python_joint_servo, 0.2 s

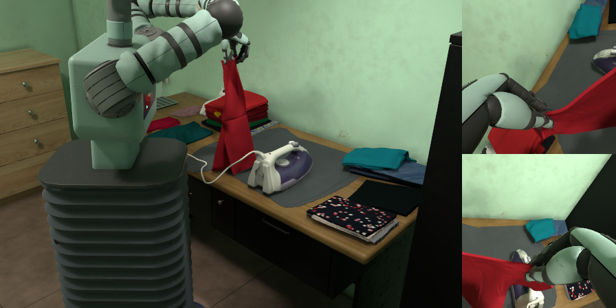R joints 126 7 -73 86 -127 92 -92, 324 261 435, -11 34 -93, 99 5 -10, 0, tips 13 36 105, 19 45 106, 3 41 105. L joints 99 136 -85 139 114 -85 78, 287 437 384, -11 -10 -99, -88 -45 14, 0, tips 13 -35 106, 20 -44 106, 4 -36 104. Torso joints 293. Camera 331 -1213 788, -2 91 -42, 100 2 -1
right.servo_j([2.195, 0.123, -1.269, 1.492, -2.211, 1.597, -1.599])
right.gripper.move(0.000)
right.move_thumb(0.013, 0.036, 0.105)
right.move_index(0.019, 0.045, 0.106)
right.move_middle(0.003, 0.041, 0.105)
left.servo_j([1.736, 2.379, -1.492, 2.421, 1.994, -1.485, 1.365])
left.gripper.move(0.000)
left.move_thumb(0.013, -0.035, 0.106)
left.move_index(0.020, -0.044, 0.106)
left.move_middle(0.004, -0.036, 0.104)
torso.move(0.293)

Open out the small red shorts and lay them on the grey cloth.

right.servo_j([2.195, 0.123, -1.269, 1.492, -2.210, 1.598, -1.599])
right.move_thumb(0.020, 0.080, 0.074)
right.move_index(0.014, 0.012, 0.085)
right.move_middle(0.004, 0.028, 0.096)
left.move_thumb(0.020, -0.081, 0.074)
left.move_index(0.012, -0.011, 0.085)
left.move_middle(0.005, -0.023, 0.095)
